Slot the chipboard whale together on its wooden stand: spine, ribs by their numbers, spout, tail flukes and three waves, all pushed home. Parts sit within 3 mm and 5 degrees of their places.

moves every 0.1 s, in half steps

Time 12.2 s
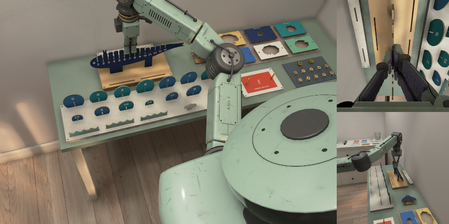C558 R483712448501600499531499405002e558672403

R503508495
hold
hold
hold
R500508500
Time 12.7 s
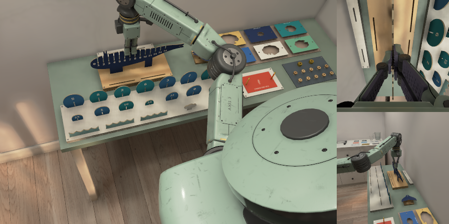C558 R484713448500600499531499405002e559673403

R500516500
R500518500
R500514500
R500508500
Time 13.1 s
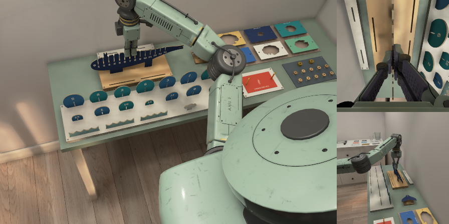C558 R484715448500600500531500405002e559674403

hold
R500506500
R500504500
hold
hold
R500500500
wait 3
R500500500500500500510
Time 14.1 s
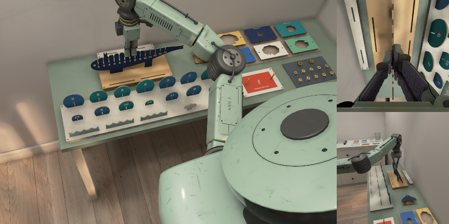C558 R484715448500600499531499405003e559675403

R500500500500500500506
hold
hold
R500494500
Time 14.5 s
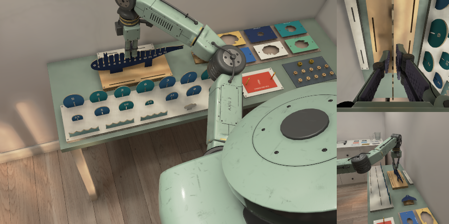C558 R484715448500600499531499405012e559675403

R500478500
R495460488e495462493
R484452462e500446487
R473460431
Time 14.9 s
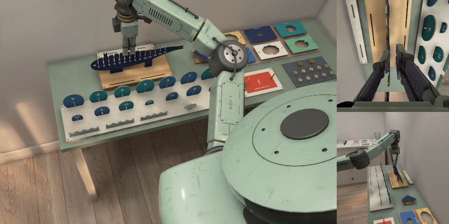C558 R482708444500600499531499405012e559668402

R461486404
R455512389e503498499
R454528387e497502501
R454534387e489508503
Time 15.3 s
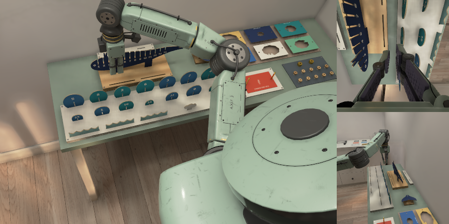C558 R472710419500600500531500405012e559666401

R452544386e479510505
R456550392e477512506
R463556408500500500500
R473558433
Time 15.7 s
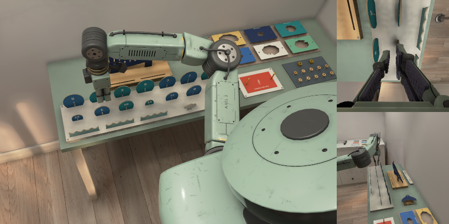C558 R464721398501600501531501405012e554668402

R485556465
R495546488
R498526499
hold
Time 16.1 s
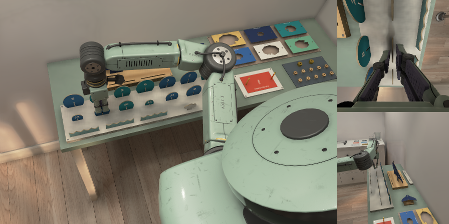C558 R462728395500600500531500405012e552673403

hold
R502500501499500502488
hold
hold
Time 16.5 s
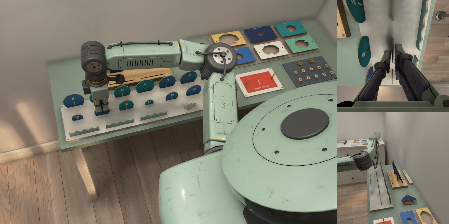C558 R462728395500600500531500405004e553673403

hold
hold
hold
hold
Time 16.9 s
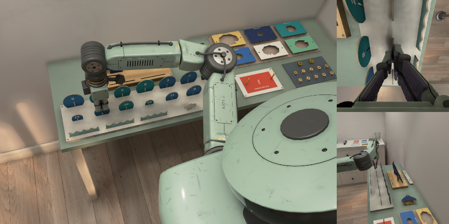C558 R462728395500600500531500405003e553673403

hold
R500498500
R500484500e497484496
R500464500500498500500
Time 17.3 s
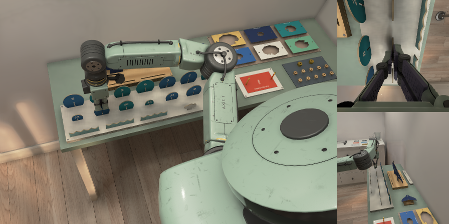C558 R462726395500600500531500405002e553672403

R498446504500486500500
R497436510501472498500
R494436524501458498500
R492440536500448500500e484484496
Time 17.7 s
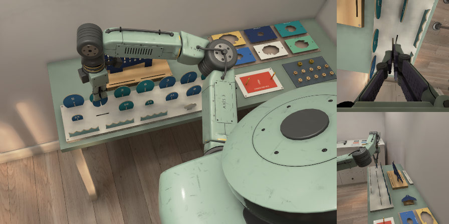C558 R462713399500600500553500415002e551668402

R489448546500442500500e481486497
R486452551500442500500e477490497
R485458553501444498500e472492496
R486460556503442499500e470494497
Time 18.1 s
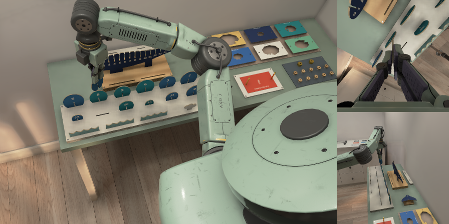C558 R459703410501600499583499445002e546666401

R486462556502442501500e472494496
R486462560502442501500e466492495
R485466562502442501500e463490493
R484472564501442498500e457490491
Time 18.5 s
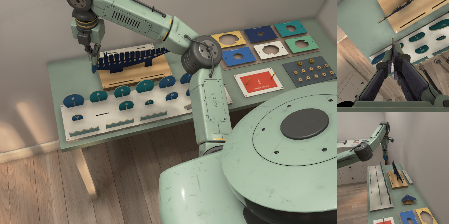C558 R456695423501600500599499485002e539664400

R483482566503442499500e455494491
R483492566502444501500e457496491
R487512554502450501500
R491534538503458499500
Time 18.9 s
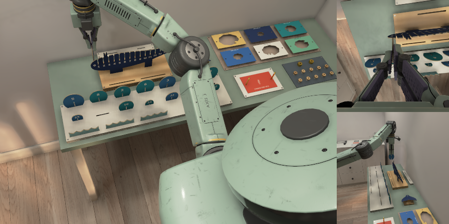C558 R453694434501600500598499520002e529664399

R494532520503472499500
hold
hold
hold
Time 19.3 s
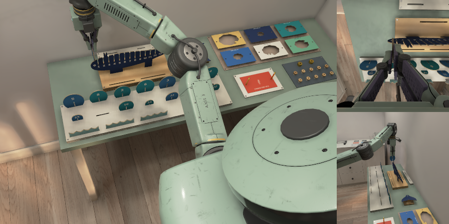C558 R452698437501600501595499532002e528666399

R498506504
R497510505
R502516505
R509520505
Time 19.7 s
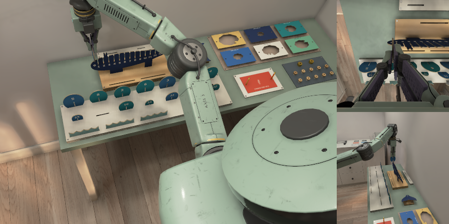C558 R452700437501600501595499532002e528667399

R512528504
R512534502
R510534503
R507530504
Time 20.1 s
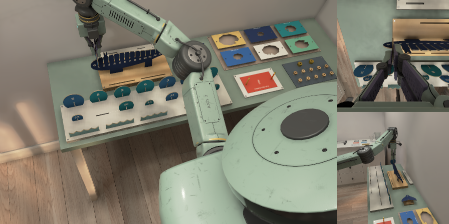C558 R454707438501600501595499531002e532671401

R504530502
R502528501e510506503
R502520501e508504502
hold
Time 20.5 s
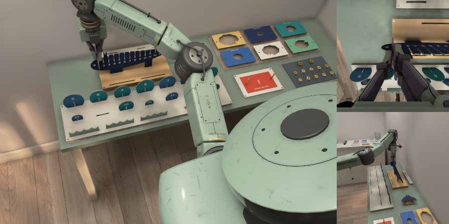C558 R455712438501600501595499531002e534673402

R500502500
R500500500500500500500
R500500500500500500510
R500500500500500500506
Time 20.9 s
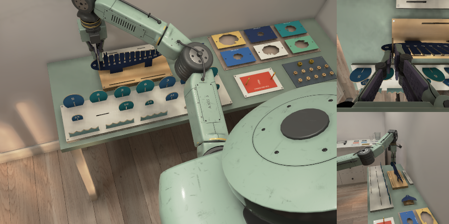C558 R455712438501600501595499531009e534673402

hold
hold
R500498500501502498500
R500486500505516491500e484478491
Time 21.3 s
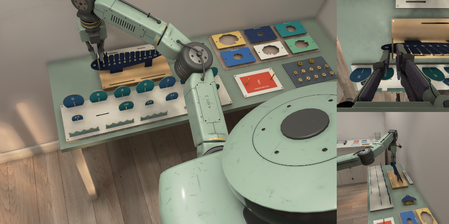C558 R455712438501600501595498531012e534673402

R496474498509530484500e467454482
R483480484511536479500e447458476
R470496475511536479500e435478477
R476510480507522488500
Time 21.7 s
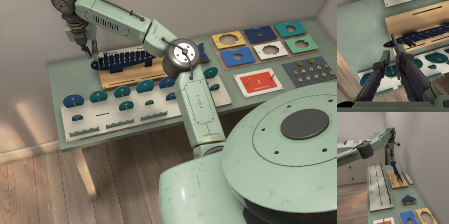C558 R451709435517598506598483504012e524666398

R492516493
R502524501
R502530501
R502526501498500499500
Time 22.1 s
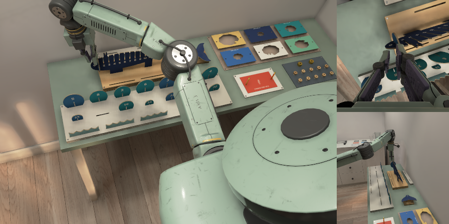C558 R451713435518598507598482503012e523668398

R502516501
R502508501
hold
hold
R502470501
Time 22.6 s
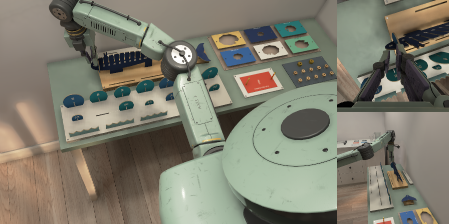C558 R451714435518598506598482503012e522669398

R504438500500504500500
R516436488502522505500e514468496
R530462478502540508500e543472505
R544494474502552508500
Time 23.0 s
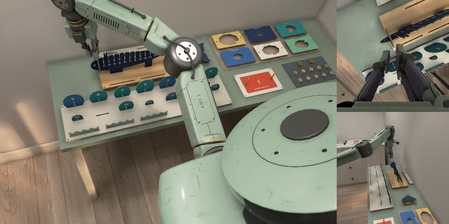C558 R454703433516599505598485488012e526663398

R547514468502556508500
R547524468501558507500
R547528468500558509500e576508511
R546532470501556510500e578506508
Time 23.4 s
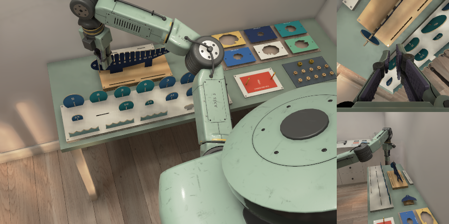C558 R464708426511599501585491448012e543665401

R546534470502556508500e577512505
R543536471501558507500e570512501
R541538470500558509500e569512499
R539540473501556510500e568512496
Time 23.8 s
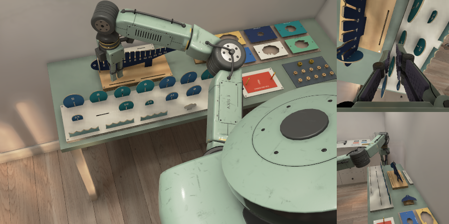C558 R472714420505600500560497420012e559667401

R536542476502552508500e560512494
R522546485500536504500
R507542495499518502500
R500528500
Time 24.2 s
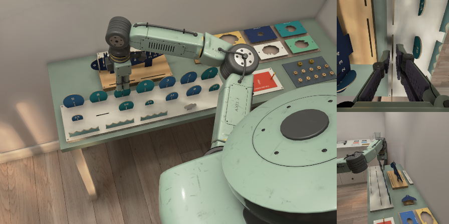C558 R479723416500600500533500405012e567670401

hold
hold
hold
R500500500500500500488
hold
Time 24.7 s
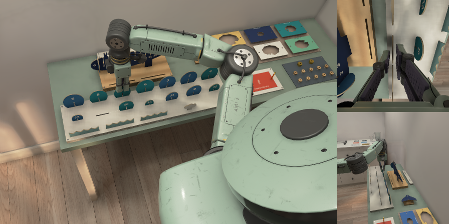C558 R479726416500600500531500405012e567671401

hold
hold
hold
hold
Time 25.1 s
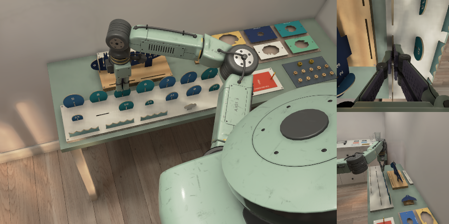C558 R479726416500600500531500405003e567671401

hold
hold
R500496500
R500480500
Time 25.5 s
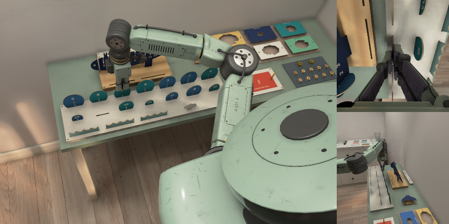C558 R479726416500600500531500405002e567671401

R500462500500496500500
R498446504500482500500e491474495
R494438506500466500500e486476497
R487440511500452500500e478482499
